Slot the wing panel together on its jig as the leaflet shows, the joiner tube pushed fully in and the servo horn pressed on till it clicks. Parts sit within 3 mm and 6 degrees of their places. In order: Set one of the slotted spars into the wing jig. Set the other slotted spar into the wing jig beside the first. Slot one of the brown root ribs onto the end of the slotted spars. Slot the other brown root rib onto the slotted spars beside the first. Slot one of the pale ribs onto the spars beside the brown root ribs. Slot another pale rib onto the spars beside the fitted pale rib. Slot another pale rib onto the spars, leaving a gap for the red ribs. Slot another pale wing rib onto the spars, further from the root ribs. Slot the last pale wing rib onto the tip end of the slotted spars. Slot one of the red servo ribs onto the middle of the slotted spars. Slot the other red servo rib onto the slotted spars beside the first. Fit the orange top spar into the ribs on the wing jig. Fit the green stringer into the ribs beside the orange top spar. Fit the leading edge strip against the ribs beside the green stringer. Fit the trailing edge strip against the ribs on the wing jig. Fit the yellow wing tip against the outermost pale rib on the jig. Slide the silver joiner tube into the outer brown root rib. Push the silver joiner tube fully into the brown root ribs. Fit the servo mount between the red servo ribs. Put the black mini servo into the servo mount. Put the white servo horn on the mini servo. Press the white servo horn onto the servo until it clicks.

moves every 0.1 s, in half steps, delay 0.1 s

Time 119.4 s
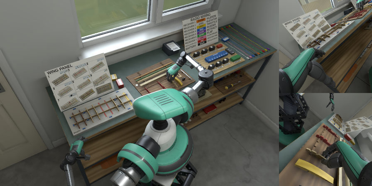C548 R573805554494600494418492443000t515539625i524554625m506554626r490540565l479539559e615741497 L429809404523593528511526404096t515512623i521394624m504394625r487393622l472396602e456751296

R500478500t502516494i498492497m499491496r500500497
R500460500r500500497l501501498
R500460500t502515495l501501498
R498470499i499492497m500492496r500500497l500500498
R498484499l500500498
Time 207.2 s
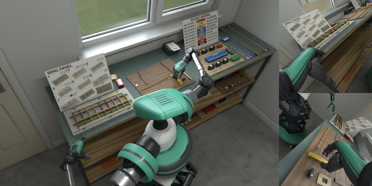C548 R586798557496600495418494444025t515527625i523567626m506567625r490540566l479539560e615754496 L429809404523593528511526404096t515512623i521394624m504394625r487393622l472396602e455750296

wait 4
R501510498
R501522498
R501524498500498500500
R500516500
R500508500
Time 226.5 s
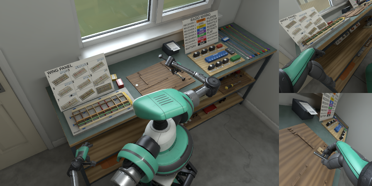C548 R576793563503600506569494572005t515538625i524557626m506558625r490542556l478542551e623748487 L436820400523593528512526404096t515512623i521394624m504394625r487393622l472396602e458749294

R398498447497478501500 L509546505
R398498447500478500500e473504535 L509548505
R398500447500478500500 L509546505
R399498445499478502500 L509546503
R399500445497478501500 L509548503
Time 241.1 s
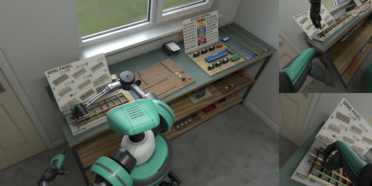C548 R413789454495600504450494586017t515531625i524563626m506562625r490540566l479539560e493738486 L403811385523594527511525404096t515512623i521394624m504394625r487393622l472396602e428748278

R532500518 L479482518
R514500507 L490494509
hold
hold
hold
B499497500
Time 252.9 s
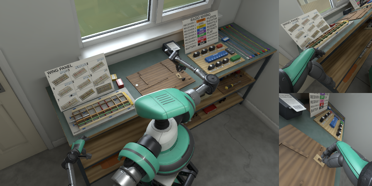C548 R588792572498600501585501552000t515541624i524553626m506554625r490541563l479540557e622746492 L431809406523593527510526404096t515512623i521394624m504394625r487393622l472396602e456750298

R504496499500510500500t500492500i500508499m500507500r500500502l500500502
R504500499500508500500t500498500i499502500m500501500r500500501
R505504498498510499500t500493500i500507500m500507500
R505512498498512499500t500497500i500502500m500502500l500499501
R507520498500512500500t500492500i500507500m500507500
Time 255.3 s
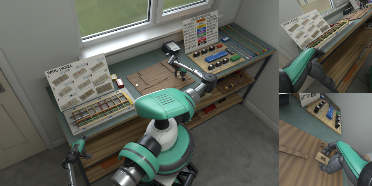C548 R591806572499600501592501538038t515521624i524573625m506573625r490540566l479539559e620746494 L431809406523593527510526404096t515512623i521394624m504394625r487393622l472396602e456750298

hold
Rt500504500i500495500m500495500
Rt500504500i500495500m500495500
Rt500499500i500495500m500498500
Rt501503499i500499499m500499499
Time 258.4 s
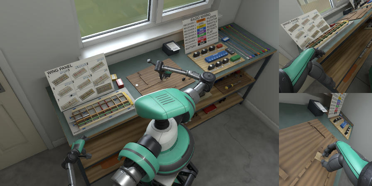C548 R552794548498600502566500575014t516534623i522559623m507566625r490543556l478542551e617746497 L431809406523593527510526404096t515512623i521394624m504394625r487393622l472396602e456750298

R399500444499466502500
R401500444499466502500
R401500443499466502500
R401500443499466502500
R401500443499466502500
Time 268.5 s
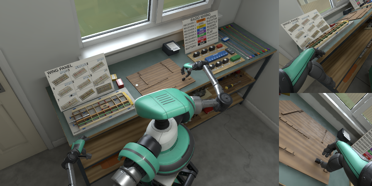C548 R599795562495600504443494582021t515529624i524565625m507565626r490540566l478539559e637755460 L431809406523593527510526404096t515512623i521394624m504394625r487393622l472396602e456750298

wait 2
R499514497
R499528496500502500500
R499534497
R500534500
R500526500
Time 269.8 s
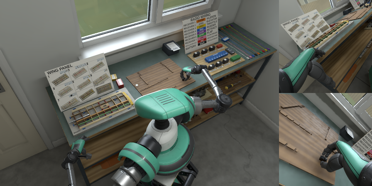C548 R599804561495600504444494583021t515529624i524565625m507564626r490540566l478539559e637757459 L431809406523593527510526404096t515512623i521394624m504394625r487393622l472396602e456750298

Ri500495500m500494500
Rt500504500i500495500m500494500
Rt500504500i500495500m500494500
Rt499500500m500499499
Rt500506498i499498499m499497498r500500499
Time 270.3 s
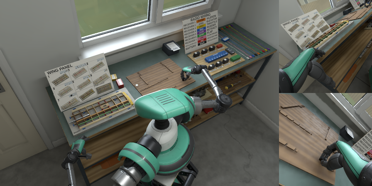C548 R599804561495600504444494583010t515533625i524558626m507557626r490540566l478539559e637757459 L431809406523593527510526404096t515512623i521394624m504394625r487393622l472396602e456750298

Rt501512496i499497498m499495497r500500497l501500498
Rt502517494i499495497m499493496
Rt502515495m500493497r500500497l501501497
Ri499493498m500492497r500500497
Rr500500497l501500498
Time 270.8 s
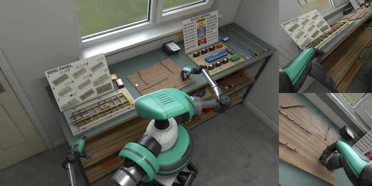C548 R599804561495600504444494583008t515535624i524558625m506557625r490540563l479539557e637757459 L431809406523593527510526404096t515512623i521394624m504394625r487393622l472396602e456750298

Rt501514496r500500497l500500498
hold
R500488500t501514495r500500497l500500498
R500468500
R500458500r500501498l500501498
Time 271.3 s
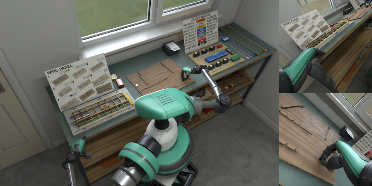C548 R599803561495600504444494583008t516535624i524557625m507556626r490540559l479540554e637757459 L431809406523593527510526404096t515512623i521394624m504394625r487393622l472396602e456750298

R500464500
R500478500
R500490500r499501499l500501499
hold
hold
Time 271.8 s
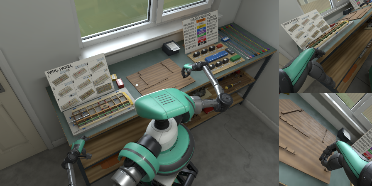C548 R599796561495600504444494583007t516535624i524557625m507556626r490541557l478541552e637754460 L431809406523593527510526404096t515512623i521394624m504394625r487393622l472396602e456750298

Rr500501499
R488492498
R471476492e500500500
R444472485
R417480477
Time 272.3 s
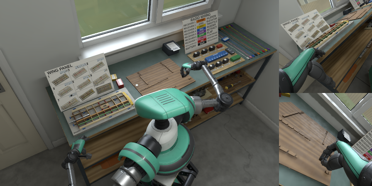C548 R595793560495600504444494583007t516535624i524557625m507556626r490542556l478542551e637754460 L431809406523593527510525404096t515512623i521394624m504394625r487393622l472396602e456750298

R397490473
R392496471
R392500471e496492524
R393500472502498501500
R393498472
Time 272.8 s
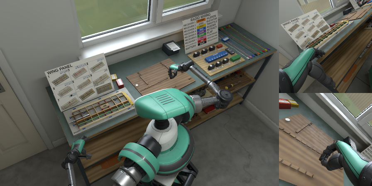C548 R566791551496600505444494583007t516535624i524557625m507556626r490542556l478542551e636750465 L431809406523593527510526404096t515512623i521394624m504394625r487393622l472396602e456750298

R392500469
R392500469e480492559
R392500469e476498564
R395498468e468500569
R394500463
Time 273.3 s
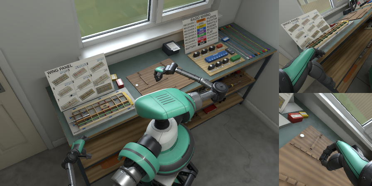C548 R539791542496600505444494582007t516535624i524557625m507556626r490542556l478542551e630748480 L431809406523593527510525404096t515512623i521394624m504394625r487393622l472396602e456750298

R395500461
R396500458
R397500454
R400498453500500500500
R401498451
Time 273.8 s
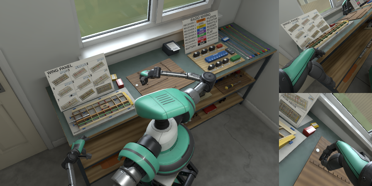C548 R515792532496600505444494582007t516535624i524557625m507556626r490542556l478542551e618746496 L431809406523593527510525404096t515512623i521394624m504394625r487393622l472396602e456750298

R402500447
R403500443
R406498440
R409498439e389486544
R410500435501500498500e384482536
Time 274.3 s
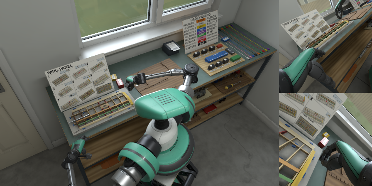C548 R488791515497600505444494583007t516535624i524557625m507556626r490542556l478542551e587743515 L431809406523593527510525404096t515512623i521394624m504394625r487393622l472396602e456750298

R410498435e379484526
R409502432e378492515
R408500434e380494505
R411498433e380490492
R415500434
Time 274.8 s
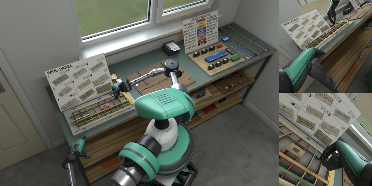C548 R467792499498600506444494583007t516535624i524557625m507556626r490542556l478542551e561740517 L431809406523593527510525404096t515512623i521394624m504394625r487393622l472396602e456750298

R416500437500498500500
R434506447
R453508465
R475510481
R488508492
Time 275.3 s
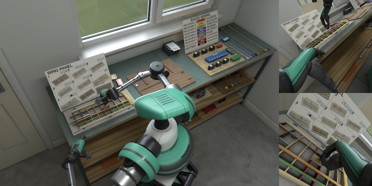C548 R450793485498600506443494582007t516535624i524557625m507556626r490542556l478542551e537740511 L431809406523593527510526404096t515512623i521394624m504394625r487393622l472396602e456750298

R495504496
hold
hold
hold
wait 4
R502502494513502498500
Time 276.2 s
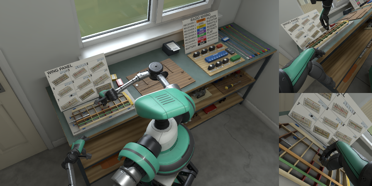C548 R449794484498600506443494582007t516535624i524557625m507556626r490542556l478542551e535741510 L431809406523593527510526404096t515512623i521394624m504394625r487393622l472396602e456750298

R502506488528502499500
R501508485532502500500e460490480
R501508490528502499500
R502508494517500500500
R501506496506500500500
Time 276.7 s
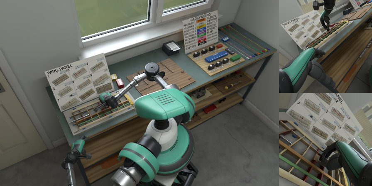C548 R449795483498597525445478580007t516535624i524557625m507556626r490542556l478542551e528740507 L431809406523593527510526404096t515512623i521394624m504394625r487393622l472396602e456750298

R501504498498500499500
R498504499494500500500
R501506504482498502500
R501508509473498503500
R502514511474498502500t501513496m499492496r500501499
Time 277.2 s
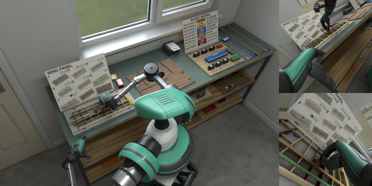C548 R449796483497598520444482581007t515535624i524558625m507557626r490542556l478542551e531741508 L431809406523593527510526404096t515512623i521394624m504394625r487393622l472396602e456750298

R501514509478500501500
R502512505487500500500
R501510503494500500500
hold
hold
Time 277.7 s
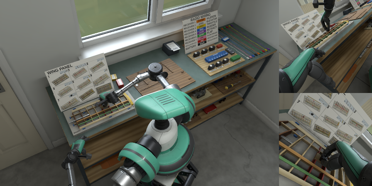C548 R449798484496600508444491583007t515535624i524558625m507557626r490543556l478542551e534742510 L431809406523593527510526404096t515512623i521394624m504394625r487393622l472396602e456750298

hold
R502496501
R503486499
R502484501
R500486500
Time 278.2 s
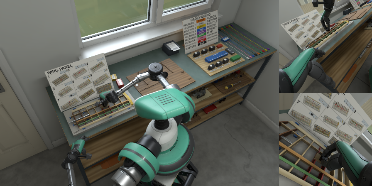C548 R450797484497600507444492583008t515534624i524557625m507556626r490543556l478542551e534742510 L431809406523593527510526404096t515512623i521394624m504394625r487393622l472396602e456750298

hold
hold
hold
hold
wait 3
R503500497512504508500
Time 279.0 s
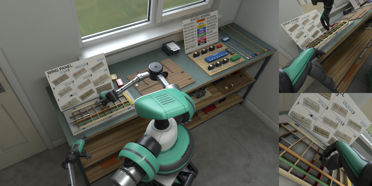C548 R450795484497600507444492583008t515534624i524557625m507556626r490543556l478542551e534741510 L431809406523593527510526404096t515512623i521394624m504394625r487393622l472396602e456750298

R505500493523506514500e487494494
R505502491524506517500
R503504492519506513500
R504508495511504506500
R501506496
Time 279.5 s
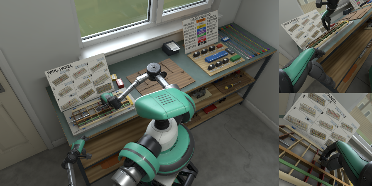C548 R450795483486596523450473582008t515534624i524557625m507556626r490543556l478542551e532741509 L431809406523593527510526404096t515512623i521394624m504394625r487393622l472396602e456750298

R501506498497500501500
R500504500491500501500
R501504504482498502500
R501506511476498502500
R502510513474498502500
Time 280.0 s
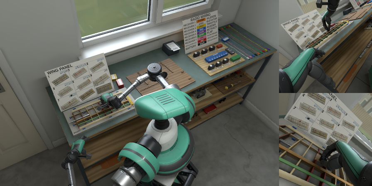C548 R450797483485598515450479584008t515534624i524557625m507556625r490543556l478542551e533743510 L431809406523593527510526404096t515512623i521394624m504394625r487393622l472396602e456750298

R502512511478500501500
R502510505
hold
hold
hold
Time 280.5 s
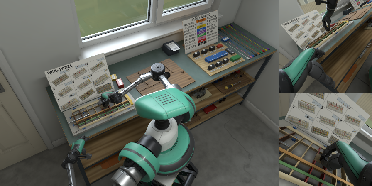C548 R450798484484599504450489586007t516535624i524557625m507556625r490543556l478542551e539744512 L431809406523593527510526404096t515512623i521394624m504394625r487393622l472396602e456750298

hold
R502498501
R502490501
R502486501500500500500
R500486500
R500492500
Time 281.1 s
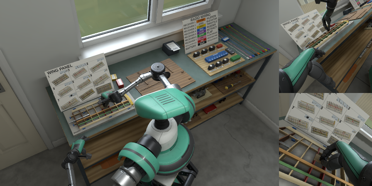C548 R450796484484599503450489586008t516534624i524557625m507556625r490543556l478542551e539744512 L431809406523593527510526404096t515512623i521394624m504394625r487393622l472396602e456750298

hold
hold
hold
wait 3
R498500495514498496500e481488493
R497500490528496493500
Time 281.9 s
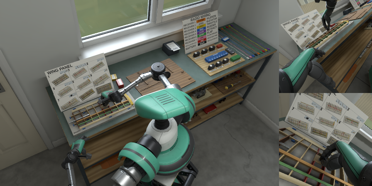C548 R450795484485599504450488586008t516534624i524557625m507556625r490543556l478542551e539743512 L431809406523593527510526404096t515512623i521394624m504394625r487393622l472396602e456750298

R496502488532496492500
R495504490525498494500
R498506493514498496500
R499506496
R501506498
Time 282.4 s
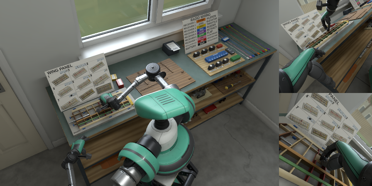C548 R450797483489596524447473580008t516534624i524557625m507556625r490543556l478542551e531741508 L431809406523593527510526404096t515512623i521394624m504394625r487393622l472396602e456750298

R500504500494500500500
R501504504482500502500
R501508509473498503500
R502512511474498502500
R503514510478498501500
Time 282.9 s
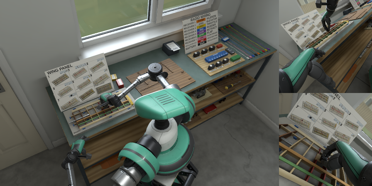C548 R449798483487599512446483583008t516535624i524557625m507556625r490543556l478542551e534743510 L431809406523593527510526404096t515512623i521394624m504394625r487393622l472396602e456750298

R502512505487500500500
R501512503
hold
hold
R501510503
hold
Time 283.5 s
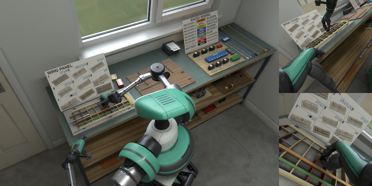C548 R449798484487599504446490584007t516535624i524557625m507556625r490543556l478542551e538744512 L431809406523593527510526404096t515512623i521394624m504394625r487393622l472396602e456750298

hold
R501502503498500499500
R501496504494500498500
R499496508484500499500e515494505
R501496511475502498500
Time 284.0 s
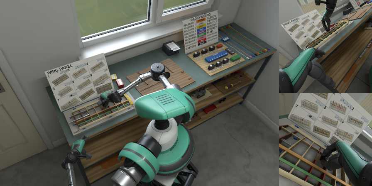C548 R450798484488599502446492584008t516534624i524557625m507556625r490543556l478542551e539744512 L431809406523593527510526404096t515512623i521394624m504394625r487393622l472396602e456750298

R501494509475502498500
R500496506482500498500
R499498504490500499500
hold
hold
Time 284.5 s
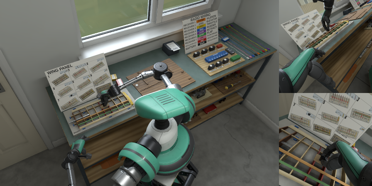C548 R449797485490598485447507584008t516534624i524557625m507556625r490543556l478542551e543744514 L431809406523593527510526404096t515512623i521394624m504394625r487393622l472396602e456750298

hold
hold
Rm499494497
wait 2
R503500499494500504500
R503502497489500507500
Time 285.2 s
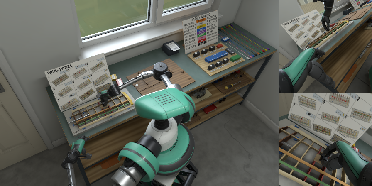C548 R449797485489598484446508584008t516535624i524557625m506556625r490543556l478542551e543744514 L431809406523593527510526404096t515512623i521394624m504394625r487393622l472396602e456750298

R504504499
R502504501
R501502503
hold
R500500500508500501500
